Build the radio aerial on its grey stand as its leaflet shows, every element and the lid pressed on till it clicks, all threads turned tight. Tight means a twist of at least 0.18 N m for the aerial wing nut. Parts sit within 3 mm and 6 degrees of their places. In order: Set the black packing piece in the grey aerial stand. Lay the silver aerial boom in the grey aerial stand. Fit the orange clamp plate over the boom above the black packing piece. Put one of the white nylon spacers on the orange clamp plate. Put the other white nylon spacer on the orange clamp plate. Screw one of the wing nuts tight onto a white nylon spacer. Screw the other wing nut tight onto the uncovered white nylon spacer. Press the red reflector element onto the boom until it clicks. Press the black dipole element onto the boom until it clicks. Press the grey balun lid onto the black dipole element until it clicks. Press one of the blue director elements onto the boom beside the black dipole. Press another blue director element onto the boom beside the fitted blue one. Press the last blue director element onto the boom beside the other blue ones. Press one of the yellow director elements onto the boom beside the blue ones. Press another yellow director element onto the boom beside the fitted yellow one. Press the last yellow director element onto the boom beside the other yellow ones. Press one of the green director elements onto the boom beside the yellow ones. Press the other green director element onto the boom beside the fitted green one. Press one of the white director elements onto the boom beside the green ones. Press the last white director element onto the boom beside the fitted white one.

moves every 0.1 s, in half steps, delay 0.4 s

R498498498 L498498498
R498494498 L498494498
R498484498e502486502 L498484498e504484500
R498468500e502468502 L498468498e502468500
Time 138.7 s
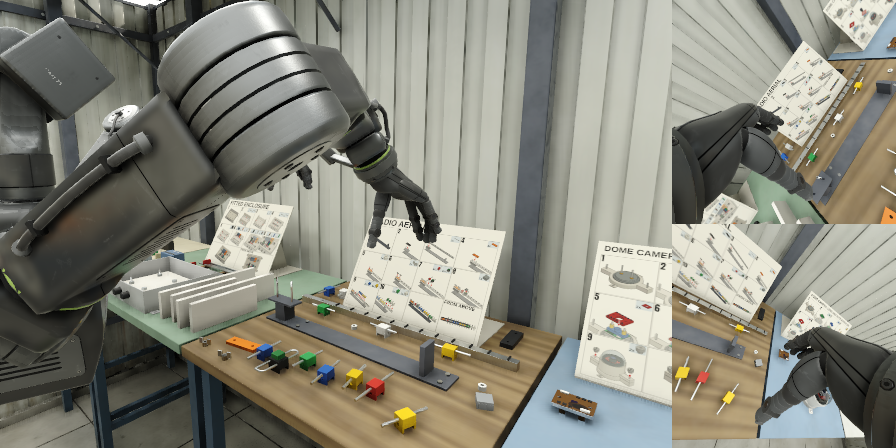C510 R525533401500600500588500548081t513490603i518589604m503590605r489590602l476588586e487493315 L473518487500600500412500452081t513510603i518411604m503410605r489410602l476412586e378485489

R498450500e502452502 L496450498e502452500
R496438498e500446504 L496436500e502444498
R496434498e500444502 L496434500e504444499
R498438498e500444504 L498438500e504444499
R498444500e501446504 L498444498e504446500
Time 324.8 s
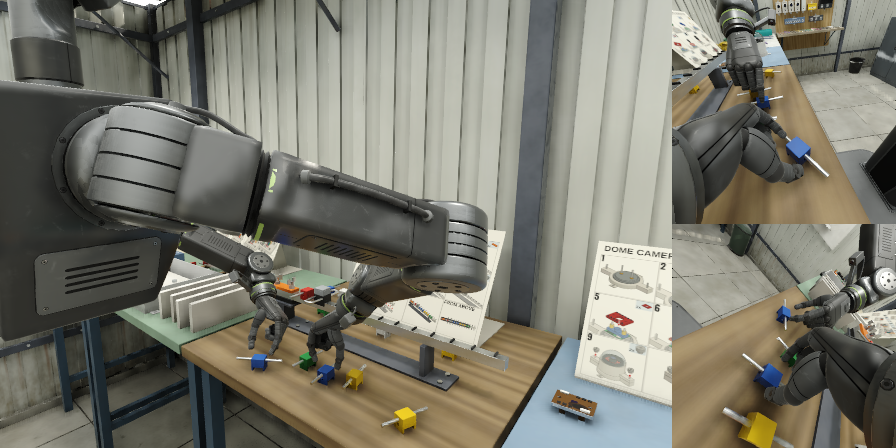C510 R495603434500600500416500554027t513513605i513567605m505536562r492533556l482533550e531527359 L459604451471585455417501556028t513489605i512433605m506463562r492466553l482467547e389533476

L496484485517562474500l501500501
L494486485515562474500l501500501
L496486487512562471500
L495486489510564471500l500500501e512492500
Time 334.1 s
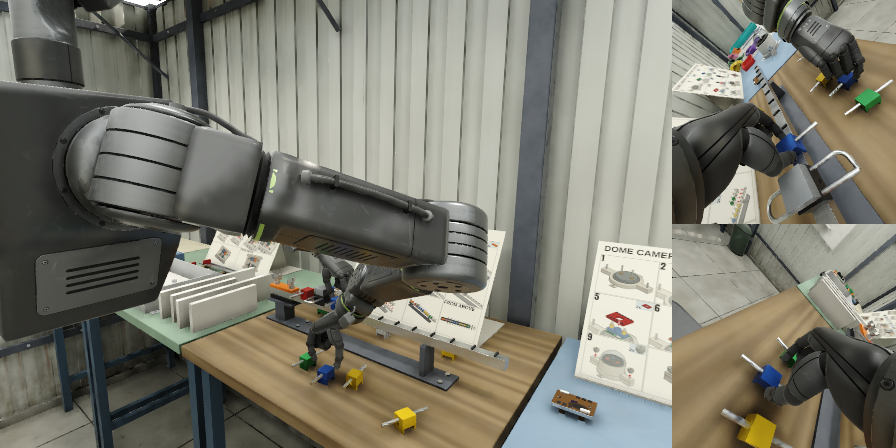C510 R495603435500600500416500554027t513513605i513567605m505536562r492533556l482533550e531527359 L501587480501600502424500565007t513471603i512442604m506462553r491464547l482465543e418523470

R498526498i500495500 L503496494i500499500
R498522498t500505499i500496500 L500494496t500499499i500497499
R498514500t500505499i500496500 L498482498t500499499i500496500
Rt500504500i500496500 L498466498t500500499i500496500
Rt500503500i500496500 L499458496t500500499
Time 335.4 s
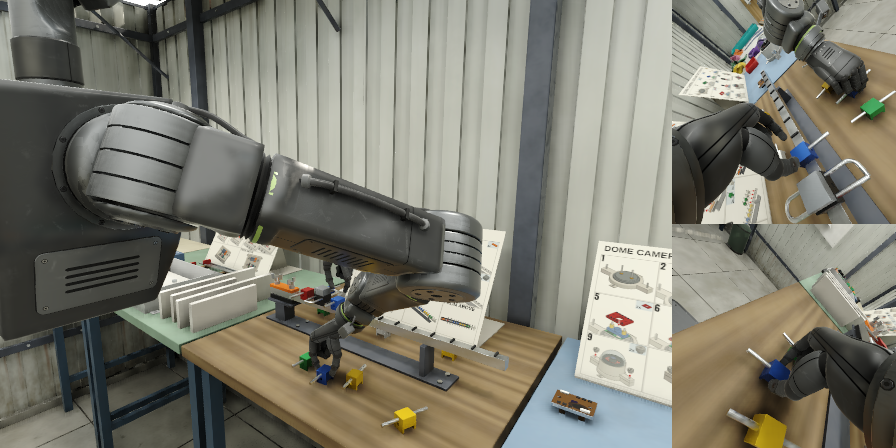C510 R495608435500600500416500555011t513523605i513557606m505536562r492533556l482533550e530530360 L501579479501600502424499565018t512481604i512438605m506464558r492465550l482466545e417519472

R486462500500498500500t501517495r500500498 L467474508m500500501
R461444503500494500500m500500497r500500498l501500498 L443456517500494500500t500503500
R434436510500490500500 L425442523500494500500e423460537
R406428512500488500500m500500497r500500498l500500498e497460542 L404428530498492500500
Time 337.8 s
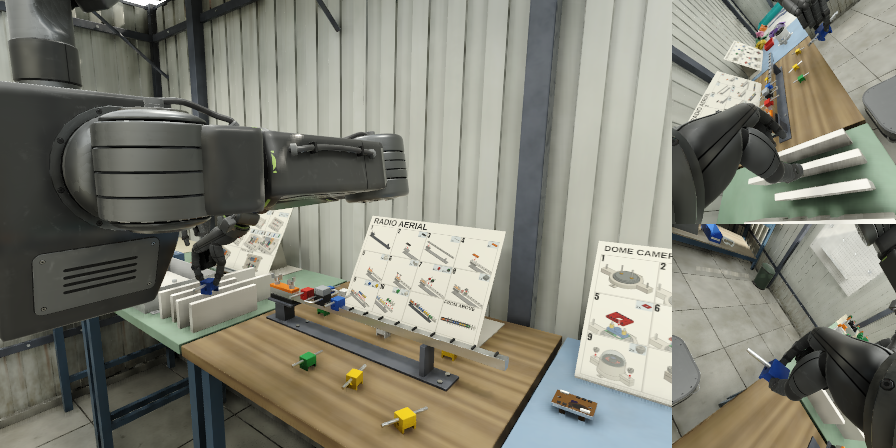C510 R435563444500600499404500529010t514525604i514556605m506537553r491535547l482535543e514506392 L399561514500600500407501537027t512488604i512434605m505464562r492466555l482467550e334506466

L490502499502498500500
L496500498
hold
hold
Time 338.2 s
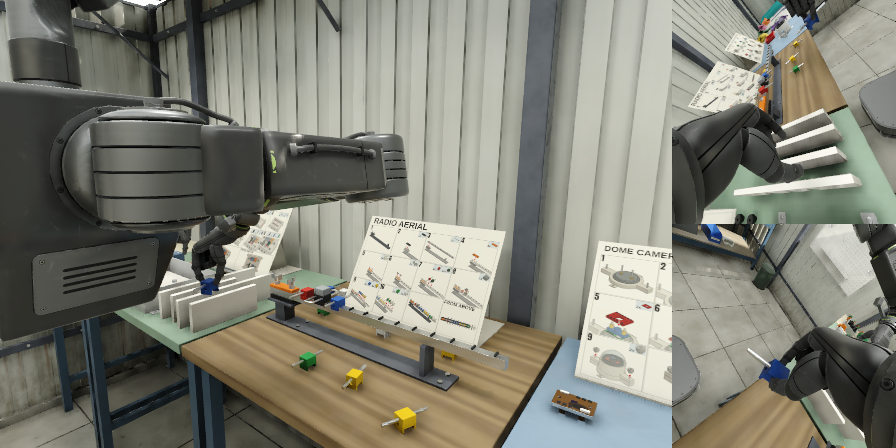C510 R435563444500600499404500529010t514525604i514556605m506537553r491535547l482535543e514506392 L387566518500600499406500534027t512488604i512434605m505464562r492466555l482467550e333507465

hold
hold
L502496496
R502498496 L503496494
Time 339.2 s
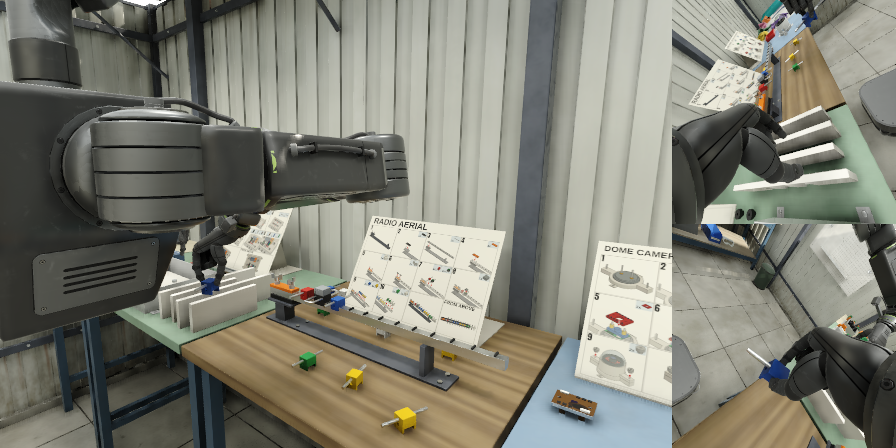C510 R436563444500600499404500529010t514525604i514556605m506537553r491535547l482535543e514506392 L386566518500600500406500533027t512488604i512434605m505464562r492466555l482467550e332507464

B524504477
B533506469
B541507461
B548508454
B553508450
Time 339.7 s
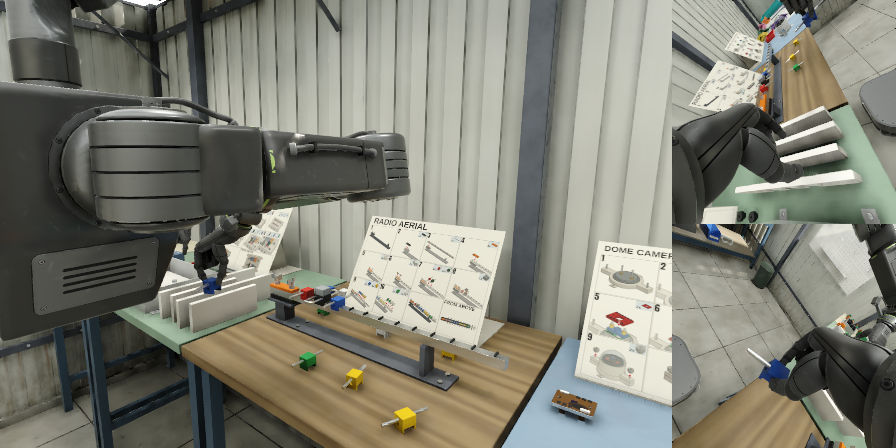C510 R439563445500600500405500532010t514525604i514556605m506537553r491535547l482535543e518506393 L391565521500600500406500535027t512488604i512434605m505464562r492466555l482467550e339507471

B555509448
B556509447
B555508447
B552507450
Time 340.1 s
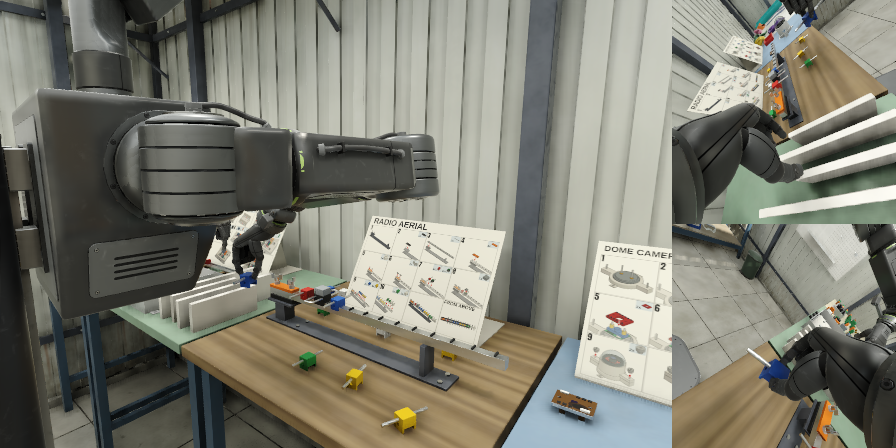C510 R459563457500600499410500543010t514525604i514556605m506537553r491535547l482535543e532506395 L421566538500600500411500546027t512488604i512434605m505464562r492466555l482467550e365507496

B546507455
R497498494 B540507462
B532506469
B523504478
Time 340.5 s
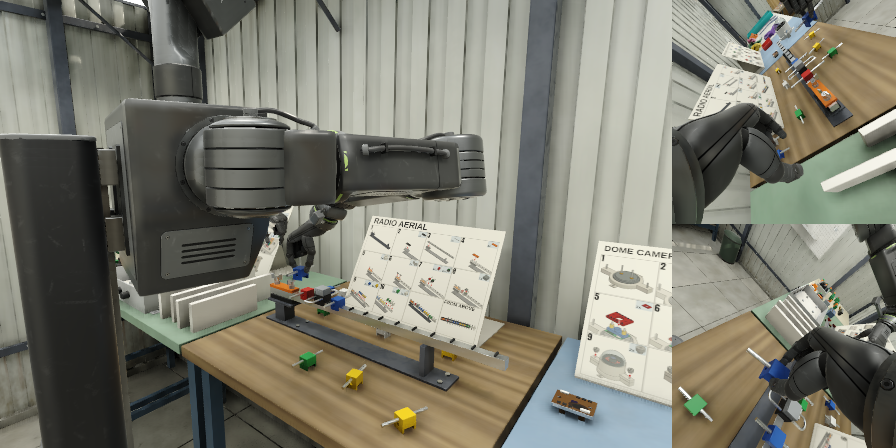C510 R487563468500600499417500556010t514525604i514556605m506537553r491535547l482535543e549506395 L462566554500600500419500559027t512488604i512434605m505464562r492466555l482467550e399506520

B513502487
hold
hold
hold
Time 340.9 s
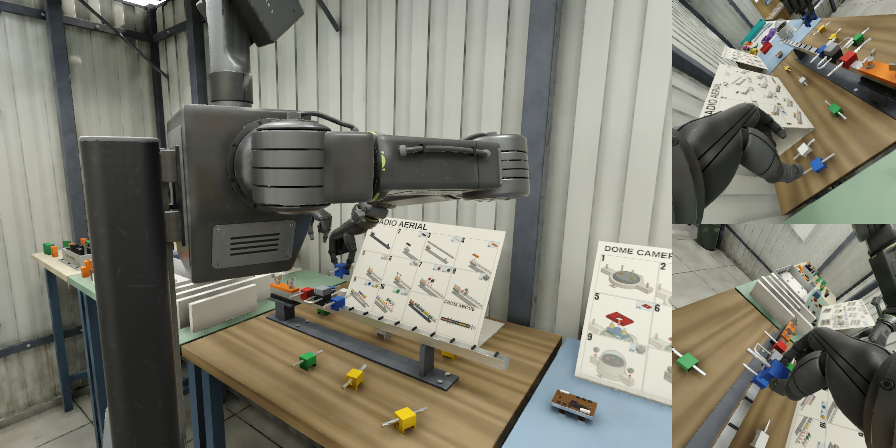C510 R508563473499600499424500564010t514525604i514556605m506537553r491535547l482535543e560506394 L491566561500600500426500567027t512488604i512434605m505464562r492466555l482467550e421506532

hold
hold
Rt503517495r500501500
hold
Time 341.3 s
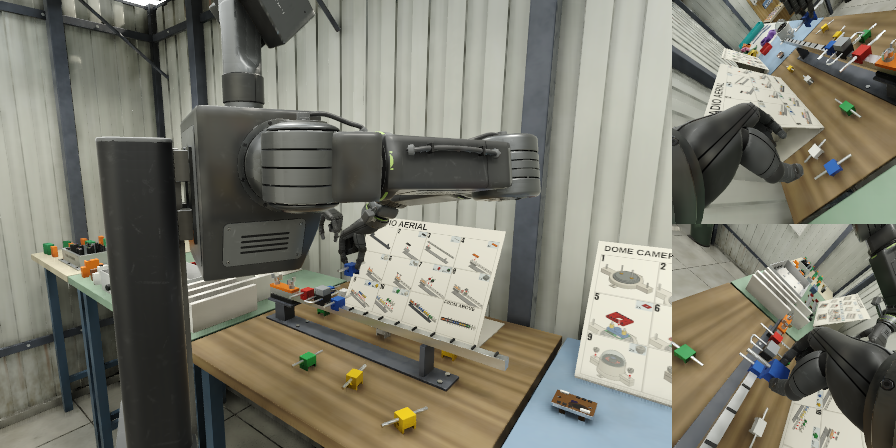C510 R509563473500600500424500565010t514525604i514556605m506537553r491535547l482535543e561506394 L494566561500600500427500568027t512488604i512434605m505464562r492466555l482467550e423506533

hold
hold
hold
hold
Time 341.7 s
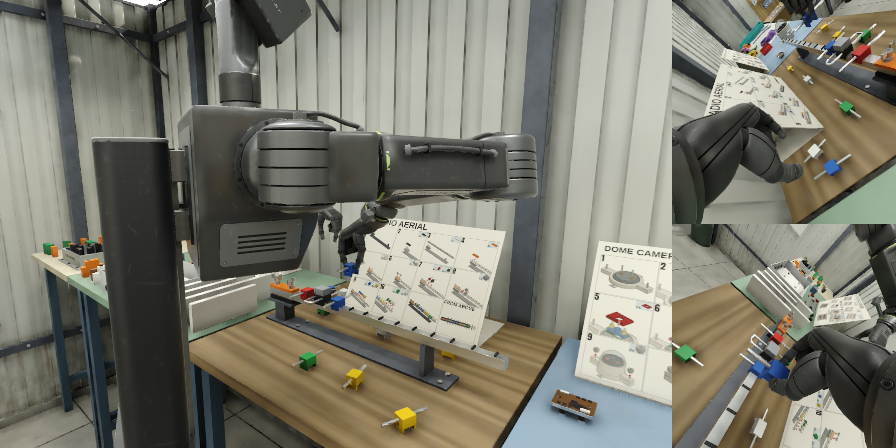C510 R510563473499600499424500565010t514524604i514555605m506537553r491535547l482535543e561506394 L495566561500600500427500569027t512488604i512434605m505464562r492466555l482467550e424507534

hold
hold
hold
hold
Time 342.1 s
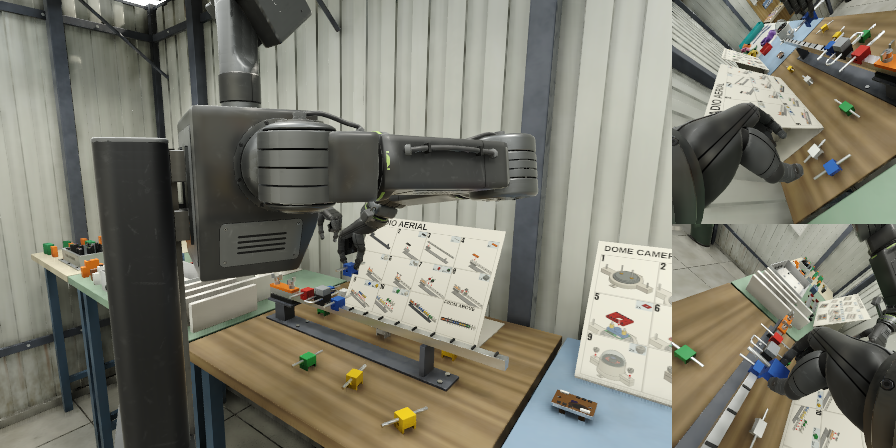C510 R510563473500600500424500565010t515524604i514555605m506537553r491536547l482535543e561506394 L495566561500600500427500568027t512488604i512434605m505464562r492466555l482467550e424507534

hold
hold
R499514496 L499518496
R499530496 L499540496
R497552496 L499570496
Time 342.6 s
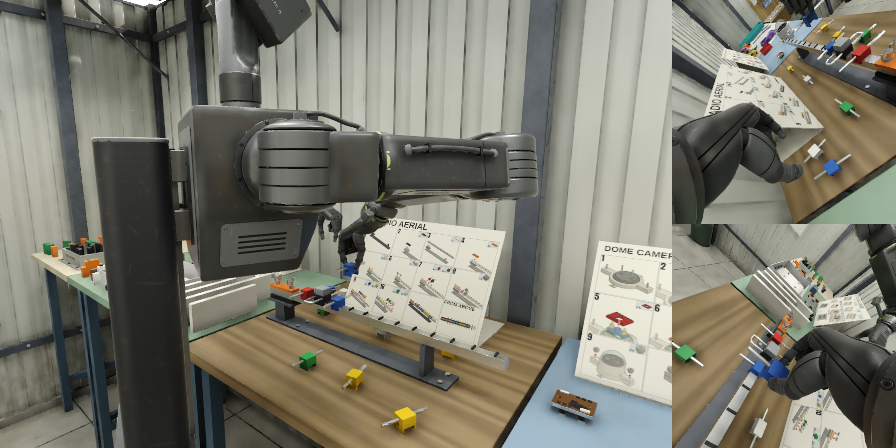C510 R510563473500600500424500565010t515524604i514555605m506537553r491536547l482535543e561506394 L495566561500600500427500568027t512488604i512434605m505464562r492466555l482467550e424507534

R497564496 L499590496
R497570496t500517494 L499610496
R497566496502500498500e493532507 L497622496
R497552496 L497614496
R497536496 L497598496l500501501
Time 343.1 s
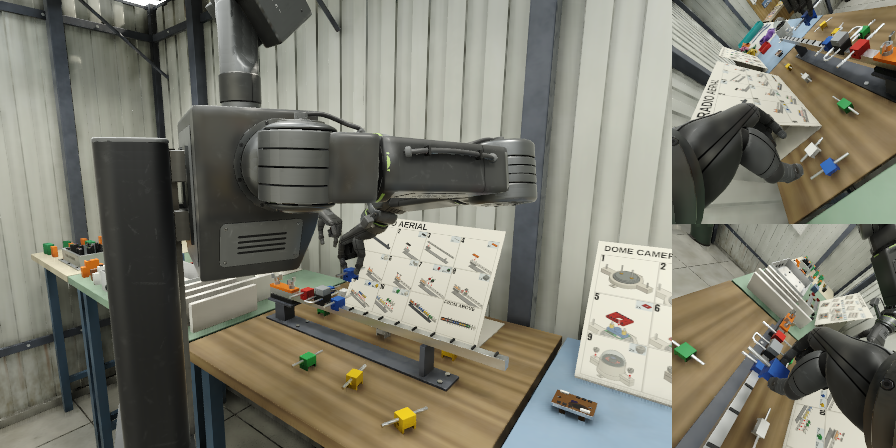C510 R510569473500600499424500565010t515524604i514555605m506537553r491536547l482535543e560510394 L495574561500600500427500568027t512488604i512434605m505464562r492466555l482467550e426509534

R499520496 L497572496
L499550496
L500526496
hold
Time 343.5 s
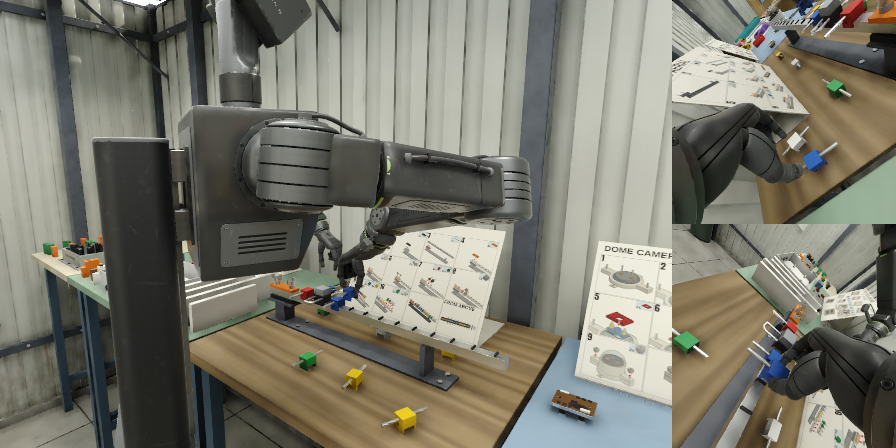C510 R509580473500600500424500566010t514525604i514556605m506537553r491536547l482535543e559515395 L495594561500600499427500569027t512488604i512434605m505464562r492466555l482467550e433515535

hold
L499498496
L499498496500502500500
hold
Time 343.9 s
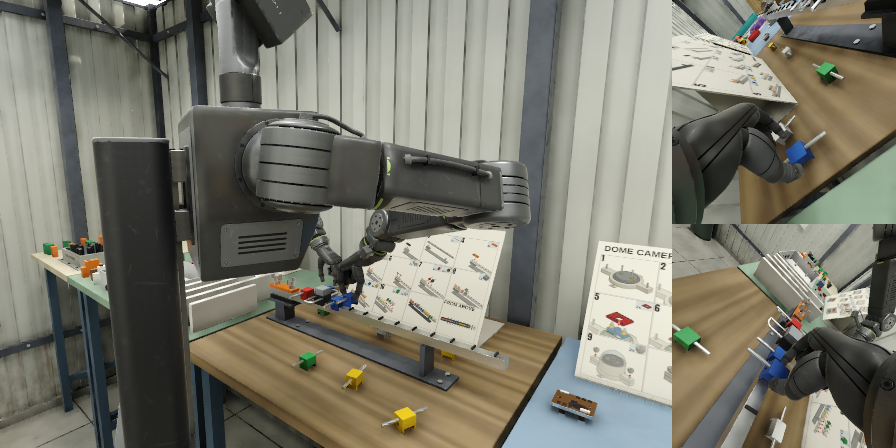C510 R509582472500600500424500565010t514525604i514556605m506537553r491536547l482535543e559516395 L495603560500600500427500568027t512488604i512434605m505464562r492466555l482468550e436519535

L498498498
hold
hold
R500506496502500500500
R502514496506500499500
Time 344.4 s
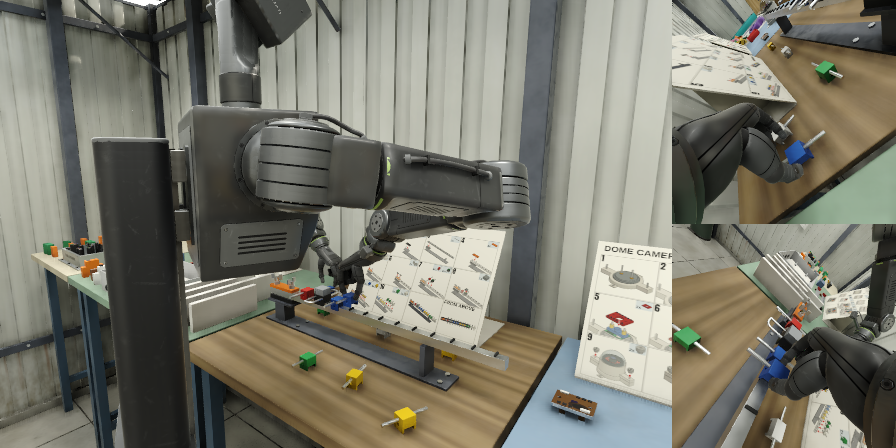C510 R509582472500600500424500565010t514525604i514556605m506537553r491536547l482535543e559516395 L495603560500600500428500569027t512488604i512434605m505464562r492466555l482468550e436519535

R502520496
R502518496
R500516496
R499514496
hold
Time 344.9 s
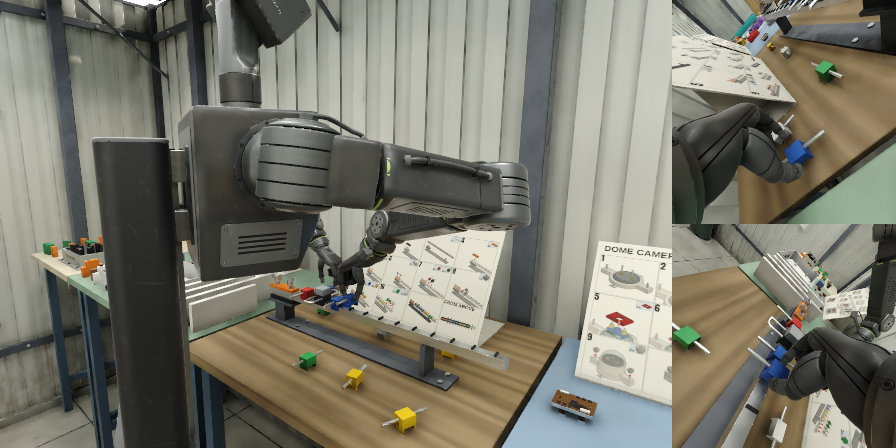C510 R510584472500600502424499565010t514525604i514556605m506537553r491536547l482535543e559518394 L494603560500600500428500569027t512488604i512434605m505464562r492466555l482468550e436519535

hold
hold
R500502496t502521492i502478492
R501504494t505534483i506466482
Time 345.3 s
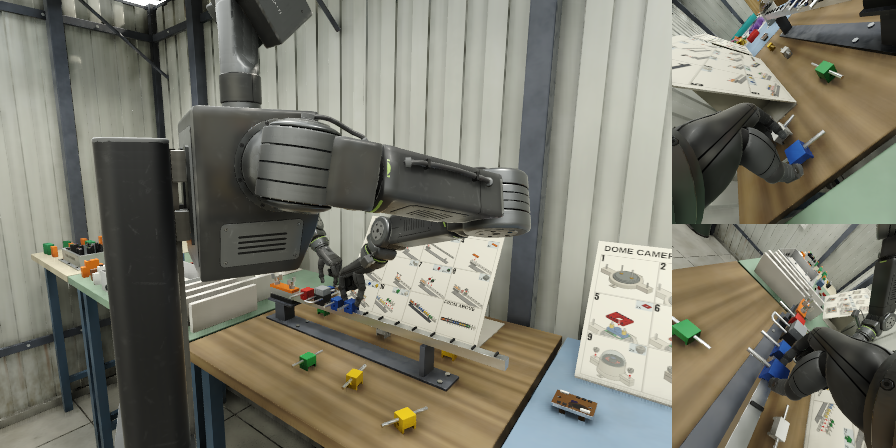C510 R510587472501600503424499566010t514525604i514556605m506537553r491536547l482535543e559519394 L494603560500600500428500569027t512488604i512434605m505464562r492466555l482468550e436519535

R501508492t506542474i509459473
R499514494i510459472
R499520494t506541474i510458472
R499524496t506540475i510457471
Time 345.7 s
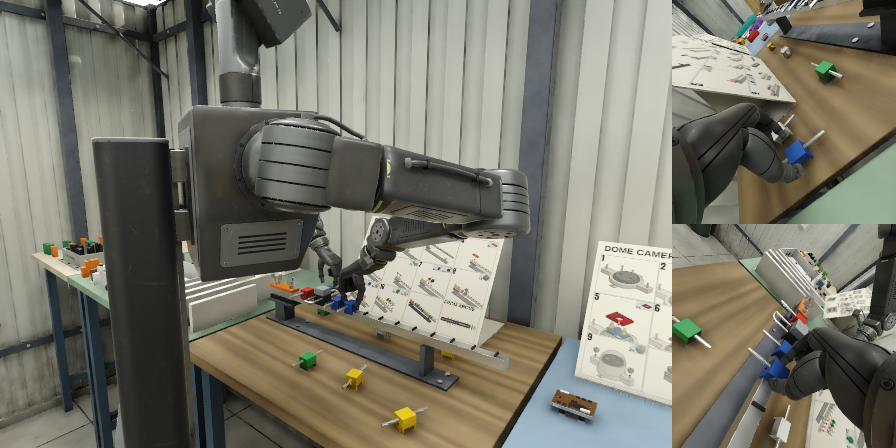C510 R510587472501600503424499565009t514525604i512555605m506537553r491536547l482535543e559519394 L494603560500600500428500569027t512488604i512434605m505464562r492466555l482468550e436519535

R499526496t506538476
R496530498t506539475i510456473
hold
R496526498
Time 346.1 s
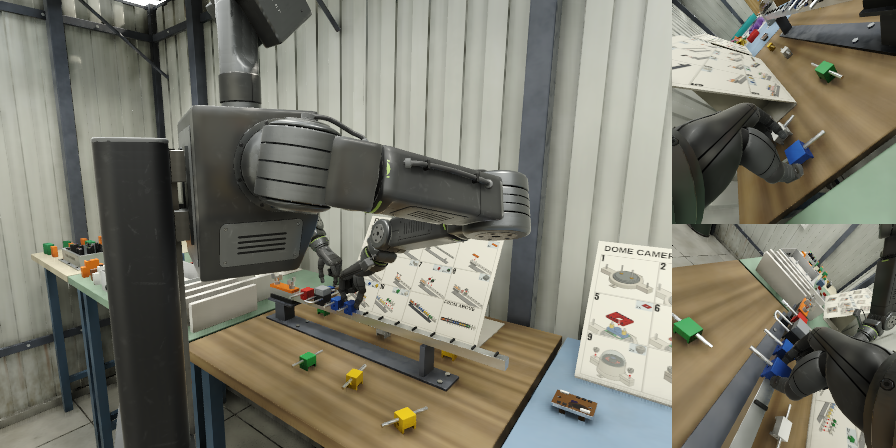C510 R510588472501600503424498565007t513528603i512558604m506537553r491536547l482535543e559520393 L494603560500600500428500569027t512488604i512434605m505464562r492466555l482468550e436519535

R496516498
R496508498
R496500498
R496494498
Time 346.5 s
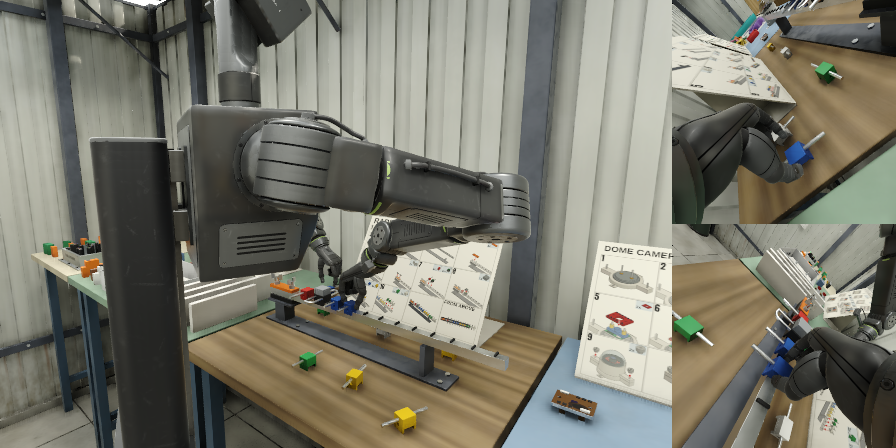C510 R510588471501600504425498566007t513529603i512558604m506537553r491536547l482535543e559521393 L494603560500600500428500569027t512488604i512434605m505464562r492466555l482468550e437519534

R498492498
R498490500
hold
hold
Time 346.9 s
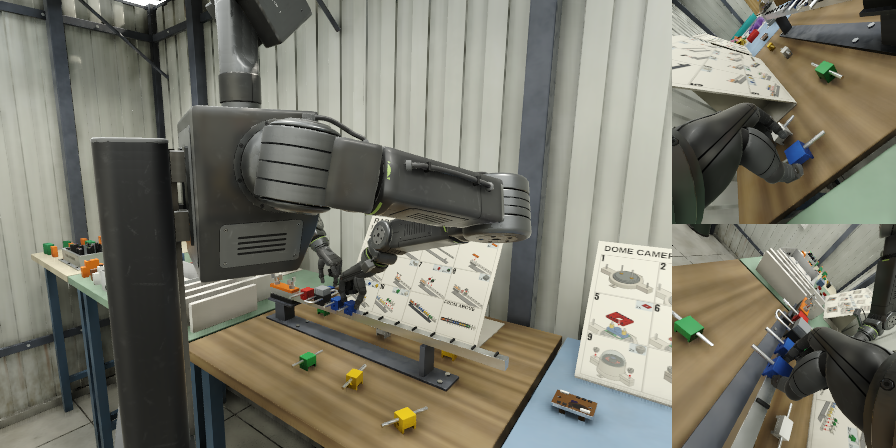C510 R510588472501600503424498566007t513529603i512558604m506537553r491536547l482535543e559520393 L494603560500600500428500569027t512488604i512434605m505464562r492466555l482468550e436519534

R496492501t504531484i507464483 L500508496t500497500i500503500
R494494501t501511496i502486497 L502520496t500495500i500505500
R494494501t500500499i500501500 L502524496i500506500
R496492500t500501499i500503500 L502522496t500496500i500506500
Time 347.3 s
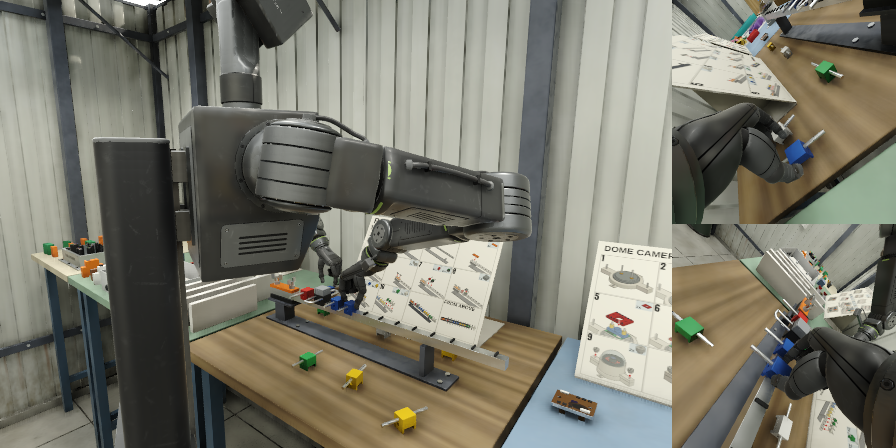C510 R510587472501600503424499565007t513529603i512559604m506537553r491536547l482535543e559520393 L494603560500600500428500569027t512488604i512434605m505464562r492466555l482468550e436519535

R498480500t500501499i500504500e502486502 L500512496t500496500i500506500
R498466498t500501499i500504500e504476502 Lt500496500i500506500
R498458498t500500499 L498500498t500496500i500506500
R498460498t500498500i500501500m500500501r500500501l500500501 Lt500496500i501506500
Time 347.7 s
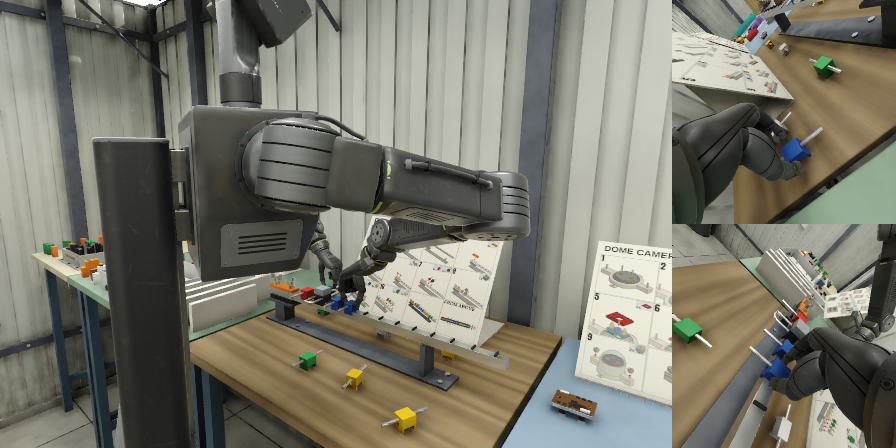C510 R510587472501600503424499565011t513524604i512559604m506537553r491536547l482535543e559520394 L495607560500600500428500569020t513484604i512439606m505464562r492466555l482468550e438521534

R498472498t499493501m500499505l500498502 Lt500496500i501506500
Ri500499501m500499506r500498505l500499502 Li500505499
Rt499494501m500499506r500499503l501498504 Lt501490497i502511496m500500498r500500498l500499498
Rt500497501m500500505l500500503 Lt502483495i503516493m500500497l501500498
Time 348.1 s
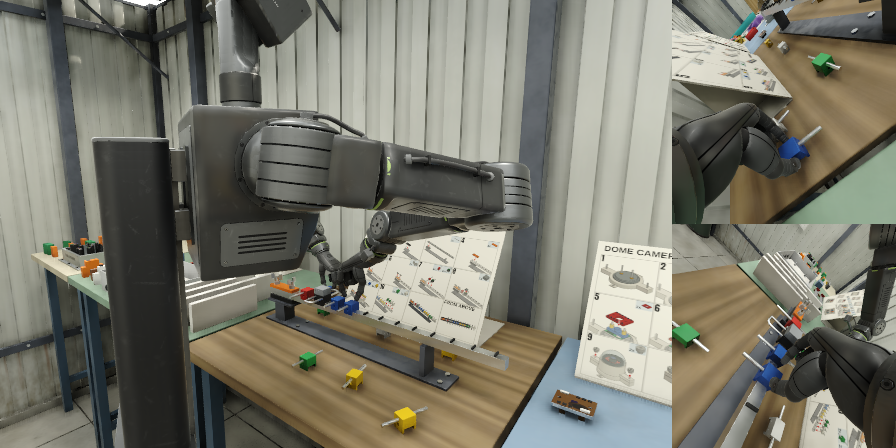C510 R510581472501600503424499565013t513524603i512562604m506537553r491536547l482535543e560516394 L495608560500600500428500569013t513480604i513445606m505464562r492466555l482468550e439522534

Rr500500502l500500502 Lt502482494i503517493r500500497
R499500494t500497500i500503500l500500501 L499494496t501481495i502517494m500500497l501500498
R499498476500498500500t500495500i500505500l500500501 L499478494m500500497r500500498
R498498451500494500500r500500502l500500501 L501458488t502482495r500500498l501500498
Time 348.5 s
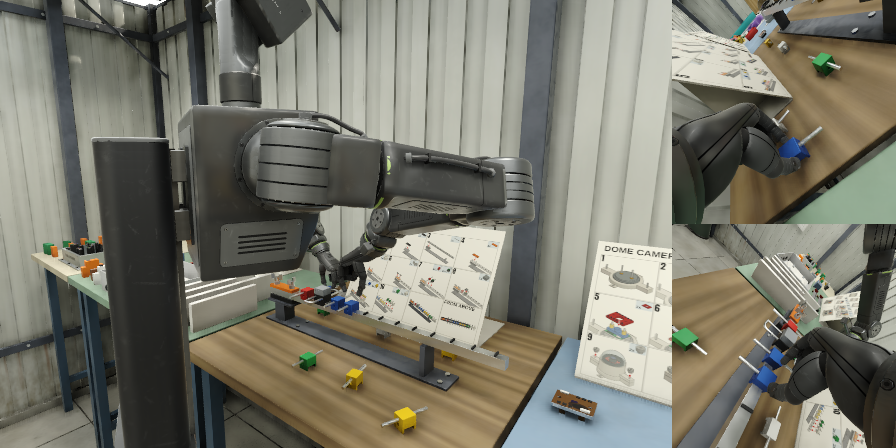C510 R510579472501600503424499565019t512518604i512562605m506536560r491535551l482533547e560515394 L495608560500600500428500569011t513479604i514448605m505464561r492466554l482467549e439522534

R498498421498490500500l501500501 L506436468500498500500m500500497r500500498l500500498
R499502395498488500500r500500502l501500501e523492428 L511422445
R498518373498486502500e523496412 L516408421m500500498r500500498l500500498
R497536363498484502500l500500501 L520398406m500500498r500500498
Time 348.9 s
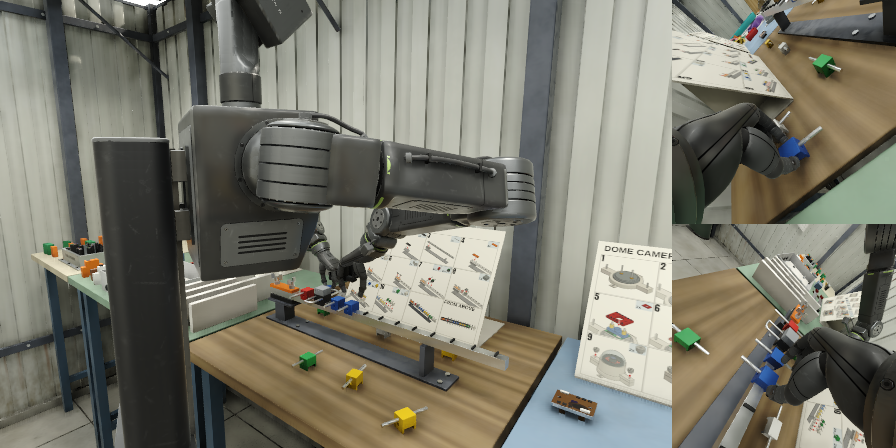C510 R510579469501600503424499565025t512513604i512566605m506536562r492534553l481533548e561515391 L495605560500600500428500569010t513478604i513447605m505463557r492466552l483467547e437520534

R497564367496484501500 L523392396500498498500
R497582381496486500500 L524396388
R498590405496488500500 L527412378m500499499r500499499l500499499
R499582429 L530432369
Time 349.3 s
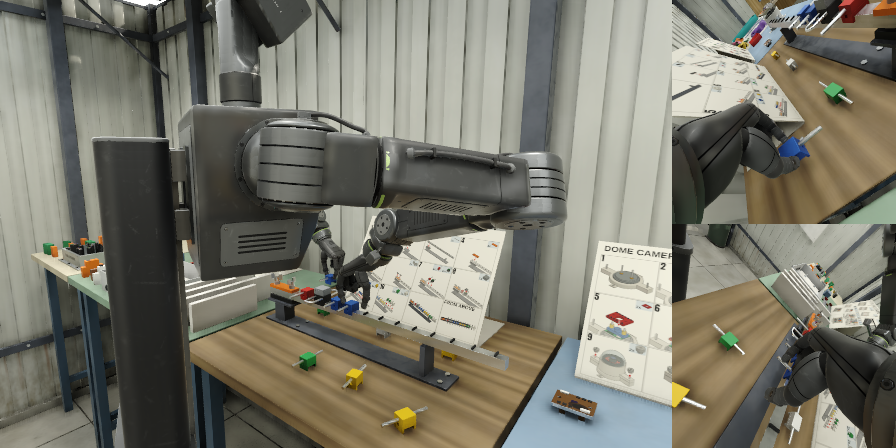C510 R510582450500600502419499558027t512512604i512566605m506536562r492534555l482533549e565514377 L498591549500600500427500568010t513478604i513447605m505463555r492466549l482467545e426512534

R499568458498494500500 L534456359498498500500
R499550480 L534476353
R499530492 L535492349
L535500347r500499499l500499499e552516517
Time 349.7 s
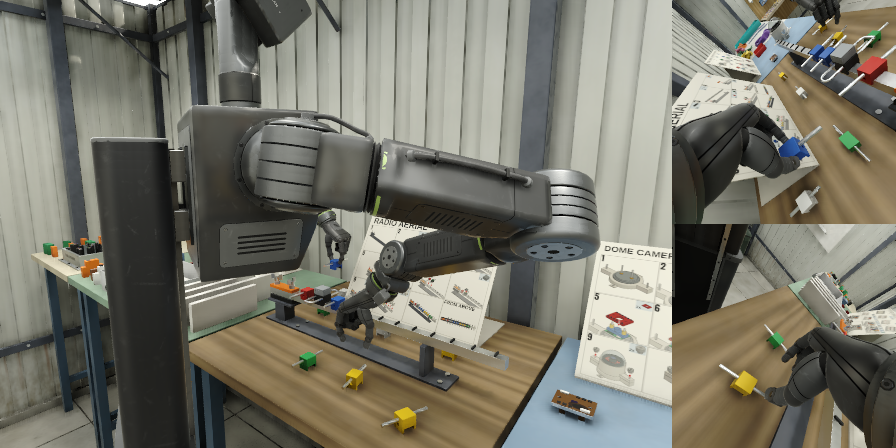C510 R509596432500600501415500552027t512512604i512566605m506536562r492534555l482533550e565521364 L502575529500600501426499568011t513478604i513447605m505463553r492466548l482466544e419507532

L535508347498498500500e568518519
R498500498 L535512349e589524517
L532518353498498500500e599532514
L531522361e610538508
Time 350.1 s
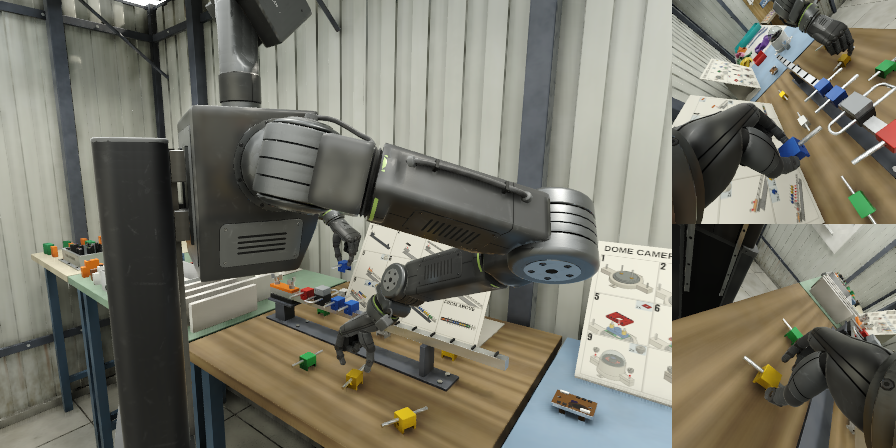C510 R509603430500600500414500551027t512512604i512566605m506536562r492534555l482533550e564525363 L508572504500600501426499567011t513478604i513447605m505462553r492465548l482466543e423508533

L527524378498498500500
L521526400
L512528433
L505530462
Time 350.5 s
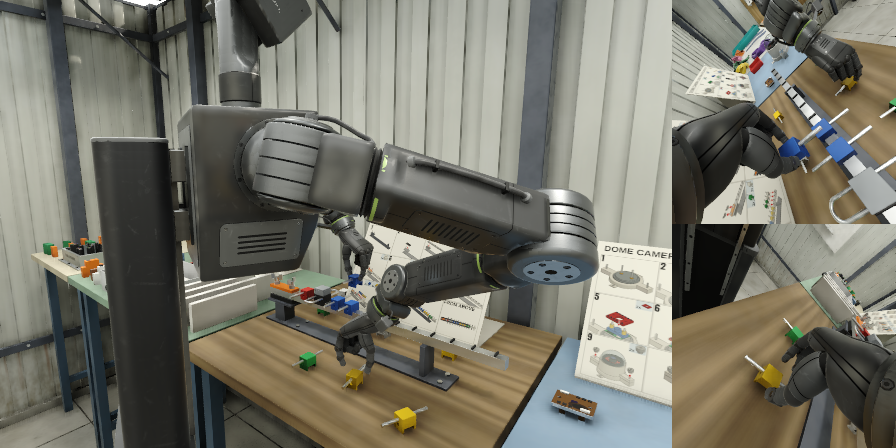C510 R509603430500600500414500551027t512512604i512566605m506536562r492534555l482533550e564525364 L514575479500600501425499566011t513478604i513447605m505462553r492465547l482465543e439513536

L500522484
hold
hold
hold
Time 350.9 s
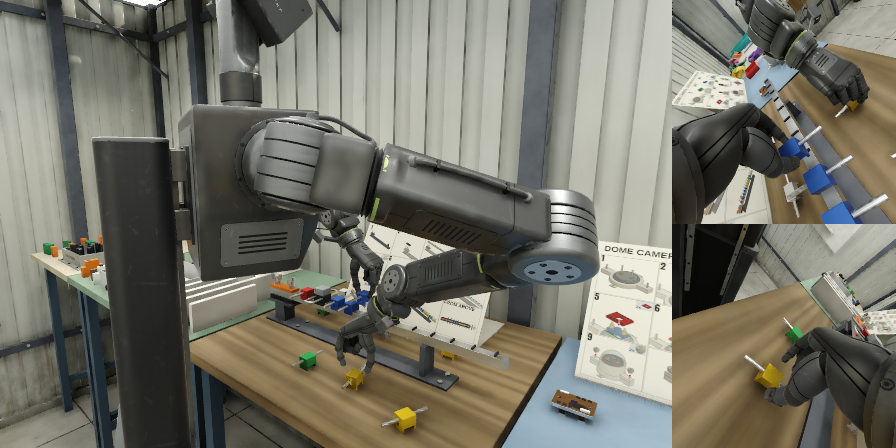C510 R509603430500600500414500551027t512512604i512566605m506536562r492534555l482533550e564525364 L517580465500600500425500566011t513478604i513447605m505462553r492465547l482465543e451519535

hold
hold
hold
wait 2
L500500500
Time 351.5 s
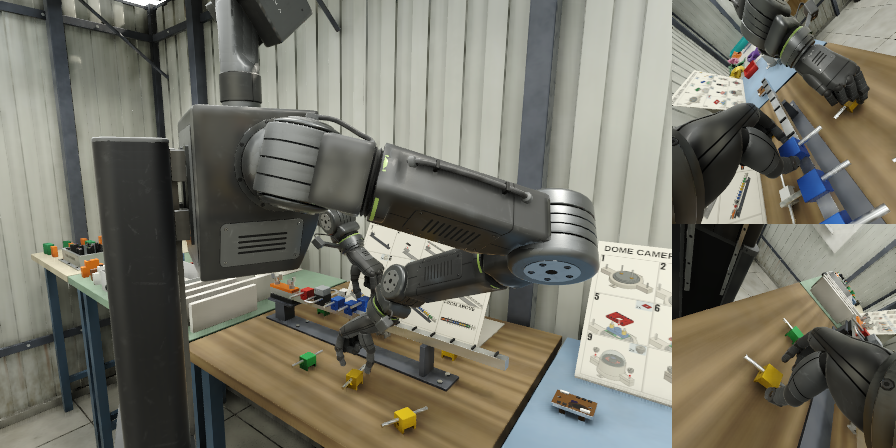C510 R509603430500600500414500551027t512512604i512566605m506536562r492534555l482533550e564525364 L517582465500600500425500566011t513478604i513447605m505462553r492465547l482465543e452520534

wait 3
L500506498500500498500
L500514498500500496500
L500518498
L498518498
L498516498
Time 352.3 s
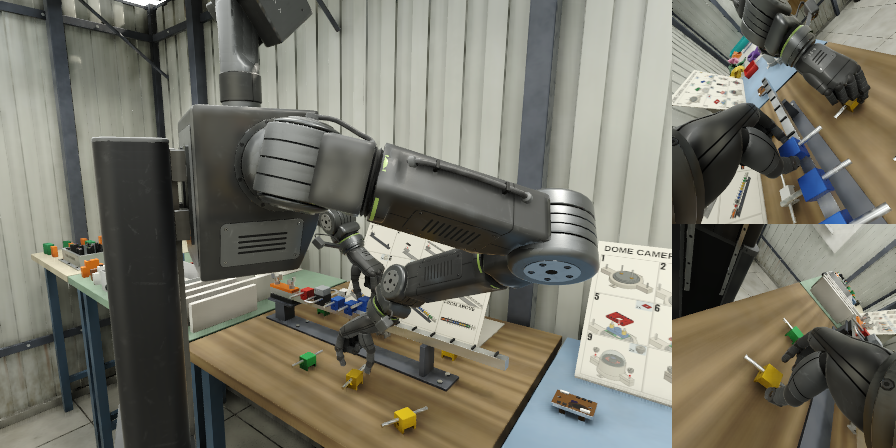C510 R509603430500600500414500551027t512512604i512566605m506536562r492534555l482533550e564525364 L518582465500600500425500566011t513478604i513447605m505462553r492465547l482465543e452521534

L498514498
hold
hold
hold
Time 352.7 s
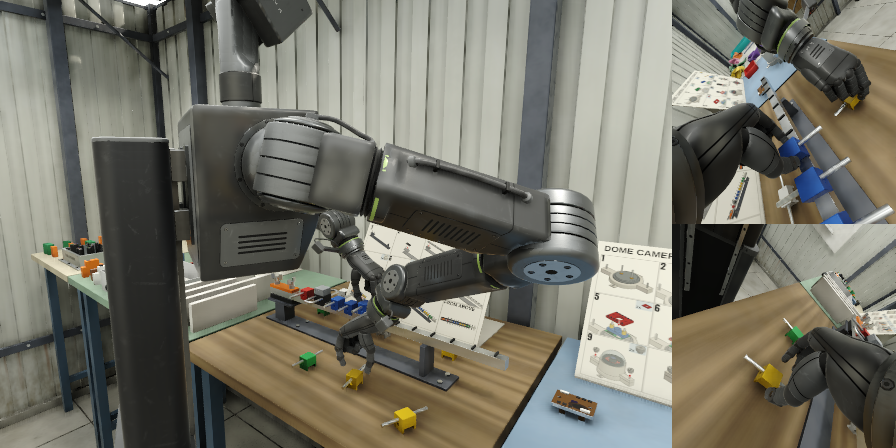C510 R509603430500600500414500551027t512512604i512566605m506536562r492534555l482533550e564525364 L518585465502600500425501566011t513478604i513447605m505462553r492465547l482465543e451522534

hold
L494500499t503471488i506528486r499499500l500500501
L490504501t505458476i509540473m500500501
L488508500t506457474i510541470
